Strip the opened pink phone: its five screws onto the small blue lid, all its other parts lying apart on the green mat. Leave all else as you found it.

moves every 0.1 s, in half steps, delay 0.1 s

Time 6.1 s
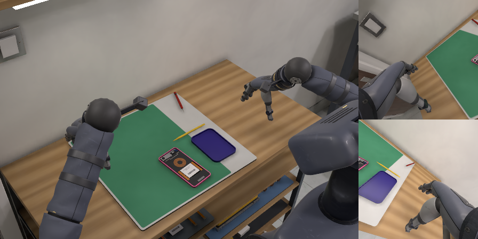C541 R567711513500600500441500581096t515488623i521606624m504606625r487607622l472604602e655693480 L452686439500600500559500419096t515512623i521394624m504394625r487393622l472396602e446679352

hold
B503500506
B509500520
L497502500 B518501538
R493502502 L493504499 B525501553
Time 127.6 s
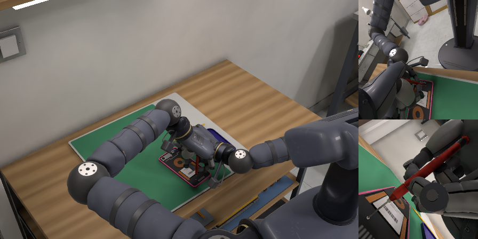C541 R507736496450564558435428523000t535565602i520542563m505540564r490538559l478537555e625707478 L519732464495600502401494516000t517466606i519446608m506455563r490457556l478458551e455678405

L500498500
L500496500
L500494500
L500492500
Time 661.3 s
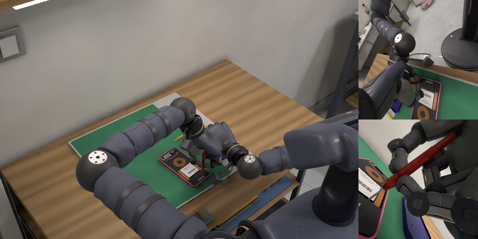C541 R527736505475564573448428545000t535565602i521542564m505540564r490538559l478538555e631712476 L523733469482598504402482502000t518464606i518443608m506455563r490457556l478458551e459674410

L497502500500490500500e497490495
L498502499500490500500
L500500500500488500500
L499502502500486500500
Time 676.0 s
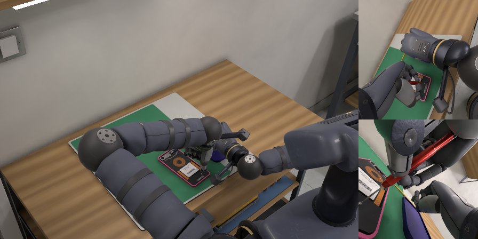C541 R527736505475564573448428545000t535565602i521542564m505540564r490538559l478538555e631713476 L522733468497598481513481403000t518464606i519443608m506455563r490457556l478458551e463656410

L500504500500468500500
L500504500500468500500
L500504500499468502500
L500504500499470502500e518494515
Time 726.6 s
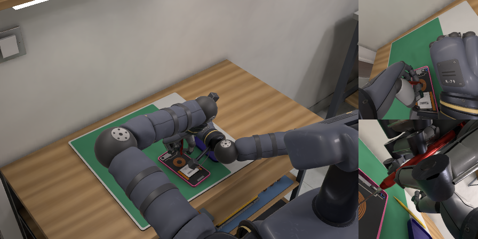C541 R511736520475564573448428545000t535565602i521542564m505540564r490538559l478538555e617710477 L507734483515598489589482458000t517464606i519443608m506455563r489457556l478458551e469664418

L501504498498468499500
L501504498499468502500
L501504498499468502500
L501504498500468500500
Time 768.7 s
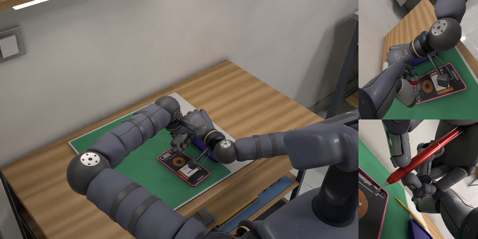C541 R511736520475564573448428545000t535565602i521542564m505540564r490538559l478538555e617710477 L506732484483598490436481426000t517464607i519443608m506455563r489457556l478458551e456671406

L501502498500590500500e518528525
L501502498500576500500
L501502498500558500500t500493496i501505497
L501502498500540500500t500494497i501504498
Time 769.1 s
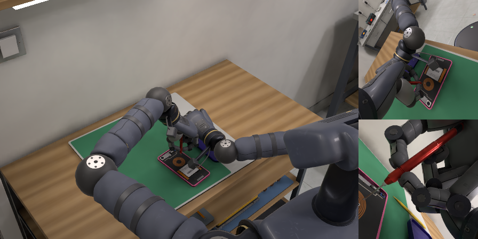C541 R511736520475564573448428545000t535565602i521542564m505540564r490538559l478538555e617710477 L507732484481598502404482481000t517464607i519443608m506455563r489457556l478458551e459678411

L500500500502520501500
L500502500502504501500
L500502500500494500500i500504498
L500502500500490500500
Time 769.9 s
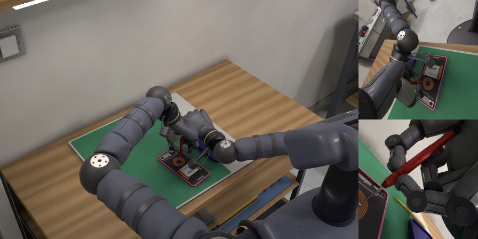C541 R511736520475564573448428545000t535565602i521542564m505540564r490538559l478538555e617710477 L507733484481598504402482490000t517464607i518443608m506455563r489457556l478458551e460678412

L498500499500488500500
L498502499500488500500
hold
hold
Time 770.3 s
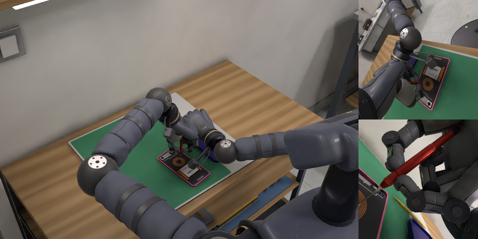C541 R511736520475564573448428545000t535565602i521542564m505540564r490538559l478538555e617710477 L507733484481598503404482481000t517464607i518443608m506455563r489457556l478458551e459678411

hold
hold
L500502500500494500500t500493496i501505497
L499502502500490500500t500492496
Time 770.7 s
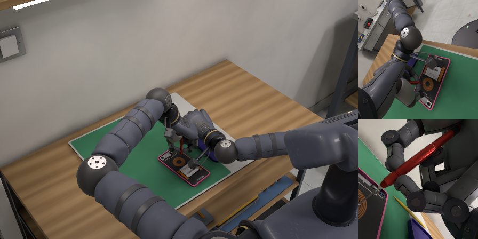C541 R512736520475564573448428545000t535565602i521542564m505540564r490538559l478538555e617710477 L507733484481598503404482480000t517464607i518443608m506455563r489457556l478458551e459678410

L499504502500486500500i501506497
L500504500500480500500
L498504499500474500500
L497504500500470500500
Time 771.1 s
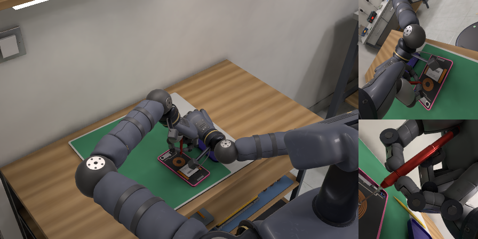C541 R512736520475564573448428545000t535565602i521542564m505540564r490538559l478538555e617710477 L507734484481598500406482470000t517464607i518443608m506455563r489457556l478458551e458678409

L497504500500470500500e495484493
L497504500499468502500
L497504500500468500500
L497504500500468500500
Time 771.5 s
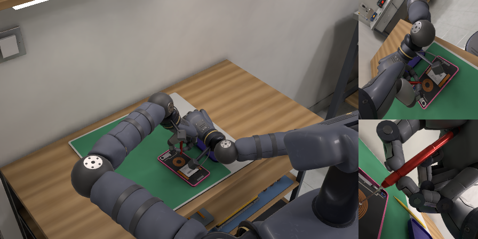C541 R512736520475564573448428545000t535565602i521542564m505540564r490538559l478538555e617710477 L507734484481598496416481450000t517464607i518443608m506455563r489457556l478458551e457675407

L498504499500468500500
L498504499500470500500
L498504499500470500500
L498504499500468500500
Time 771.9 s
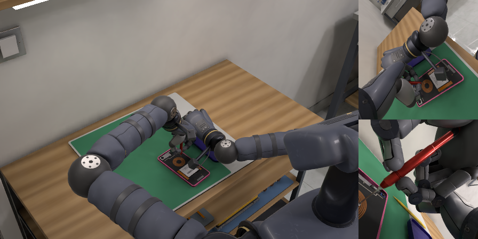C541 R512736520475564573448428545000t535565602i521542564m505540564r490538559l478538555e617710477 L506734484483598492430482431000t517464607i518443608m506455563r489457556l478458551e456673406

L498504499499468502500
L498504499499468502500
L498504499500468500500e501482498
L498504499500468500500
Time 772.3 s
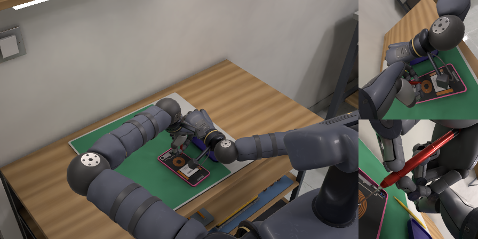C541 R512736520475564573448428545000t535565602i521542564m505540564r490538559l478538555e617710477 L506734484485598488448481417000t517464607i518443608m506455563r489457556l478458551e455670405

L498504499500470500500
L498504499500470500500
L498504499499468502500
L500504500499468502500
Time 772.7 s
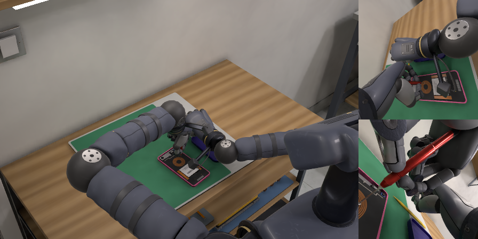C541 R512736520475564573448428545000t535565602i521542564m505540564r490538559l478538555e617710477 L506734484489598485468482407000t517464607i518443608m506455563r489457556l478458551e456667405

L498504499500468500500
L498504499500470500500
L498504499499476502500
L500504500499484502500
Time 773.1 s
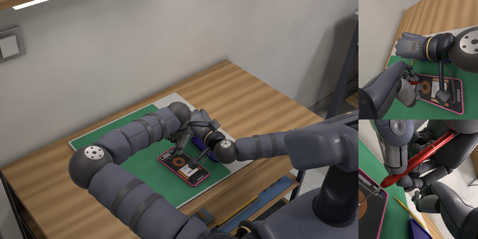C541 R511736520475564573448428545000t535565602i521542564m505540564r490538559l478538555e617710477 L506734483492598483491482402000t517464607i518443608m506455563r489457556l478458551e457666407

L500504500500492500500
L498504499500496500500
hold
hold
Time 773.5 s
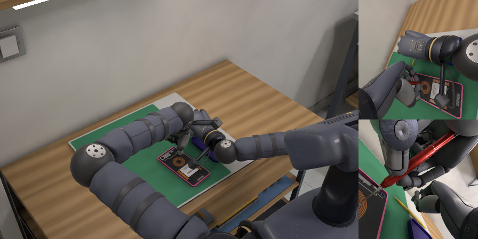C541 R511736520475564573448428545000t535565602i521542564m505540564r490538559l478538555e617710477 L506734483494598482499482402000t517464607i519443608m506455563r489457556l478458551e458666407

hold
hold
L500504500498496499500
L500504500498490499500
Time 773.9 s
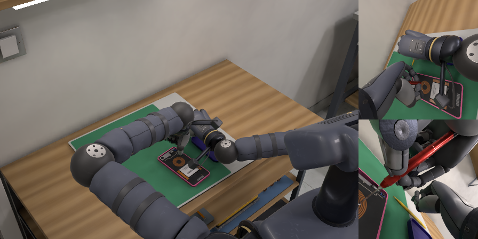C541 R512736520475564573448428545000t535565602i521542564m505540564r490538559l478538555e617710477 L506734483494598482499482402000t517464607i519443608m506455563r489457556l478458551e458666407

L501504498499484502500e506490505
L500504497499480502500
L498504499500476500500
L498504499500470500500
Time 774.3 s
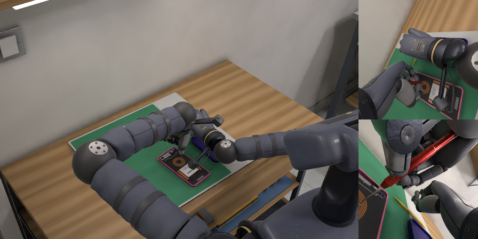C541 R512736520475564573448428545000t535565602i521542564m505540564r490538559l478538555e617710477 L506734483496598481510482402000t517464607i518443608m506455563r489457556l478458551e459664408

L500504497499468502500
L501504498499468502500
L500504500500468500500
L498504499500468500500e514494514
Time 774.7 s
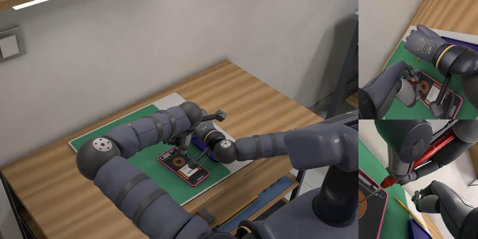C541 R512736520475564573448428545000t535565602i521542564m505540564r490538559l478538555e617710477 L507734483500598481531482407000t517464607i518443608m506455563r489457556l478458551e461664410

L500504497498468499500
L501504498498468499500
L501504498499468502500
L501504498499468502500
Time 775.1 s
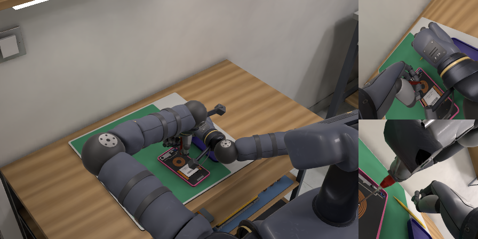C541 R512736520475564573448428545000t535565602i521542564m505540564r490538559l478538555e617710477 L507734483505598481552481417000t517464607i518443608m506455563r489457556l478458551e463663413

L501504498500468500500
L501504498500468500500e515496513
L500504497498468499500
L501504498497468500500
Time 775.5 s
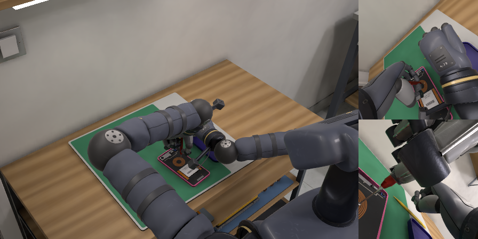C541 R511736520475564573448428545000t535565602i521542564m505540564r490538559l478538555e617710477 L507734483509598483571482432000t517464607i519443608m506455563r489457556l478458551e466662416

L501504498497468500500
L501504498500468500500
L501504498500468500500
L501504498500468500500
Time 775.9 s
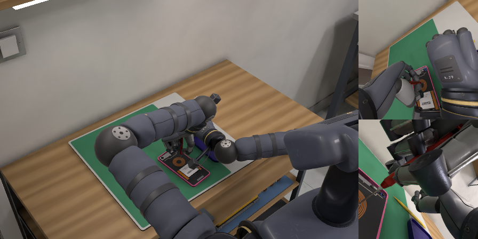C541 R512736520475564573448428545000t535565602i521542564m505540564r490538559l478538555e617710477 L507734483513598486585482451000t517464607i519443608m506455563r489457556l478458551e469663419

L501504498498468499500
L501504498498470499500e515498513
L501504498499470502500
L501504498499468502500
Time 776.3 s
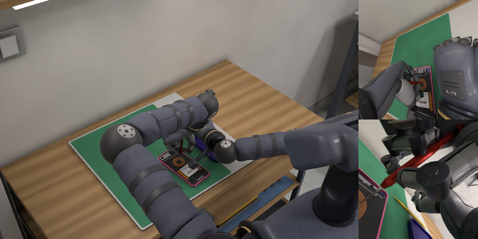C541 R511736520475564573448428545000t535565602i521542564m505540564r490538559l478538555e617710477 L507734483516598489594481472000t517464607i519443608m506455563r489457556l478458551e472663421

L501504498498468499500
L501504498498468499500
L501504498500468500500
L501504498500468500500
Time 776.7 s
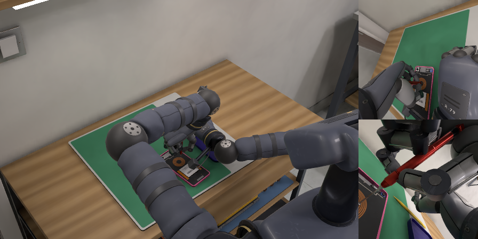C541 R511736520475564573448428545000t535565602i521542564m505540564r490538559l478538555e617710477 L507734483518598493598481495000t517464607i519443608m506455563r489457556l478458551e475664423

L501504498498468499500
L500504500498470499500
L503504500500476500500
L501504498500482500500
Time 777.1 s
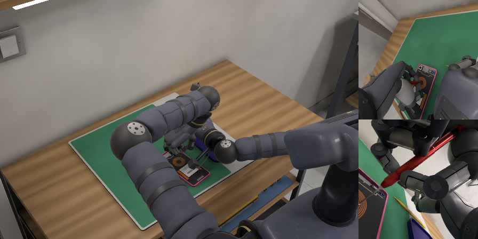C541 R512736520475564573448428545000t535565602i521542564m505540564r490538559l478538555e617710477 L507734483520598498597481518000t517464607i519443608m506455563r489457556l478458551e477666425

hold
hold
hold
L500500500
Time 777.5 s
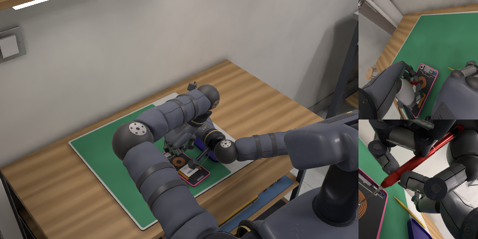C541 R512736520475564573448428545000t535565602i521542564m505540564r490538559l478538555e617710477 L508734483520598500595481525000t517464607i519443608m506455563r489457556l478458551e477666425

L500496500
L500494500500514500500i501504498e500488497
L500492500500530500500t500493496
L498494499500552500500
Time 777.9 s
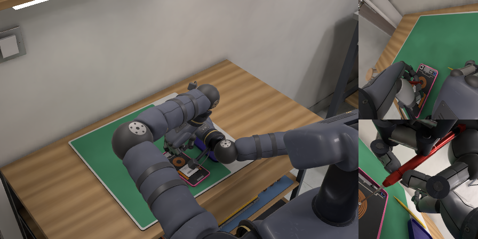C541 R511736520475564573448428545000t535565602i521542564m505540564r490538559l478538555e617710477 L507733483520598498596481521000t517464607i518443608m506455563r489457556l478458551e477665425

L499496502500572500500
L499498502500586500500e468486473
L499498502500594500500
L499498502500596500500t500492496i501505498
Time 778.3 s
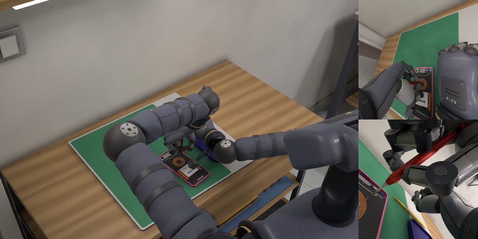C541 R511736520475564573448428545000t535565602i521542564m505540564r490538559l478538555e617710477 L507732483516598489594481472000t517464607i519443608m506455563r489457556l478458551e472663421

L500500503500598500500t500492495i501506497e459498461
L500500503500598500500
L502498501500598500500
L502500501501598498500e464516465
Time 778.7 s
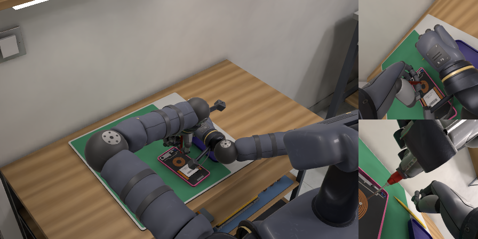C541 R511736520475564573448428545000t535565602i521542564m505540564r490538559l478538555e617710477 L507732483504598481551481416000t517464607i519443608m506455563r489457556l478458551e464662413

L500500500501598498500
L500500500500596500500
L502502501500594500500
L502500501500594500500e491522492
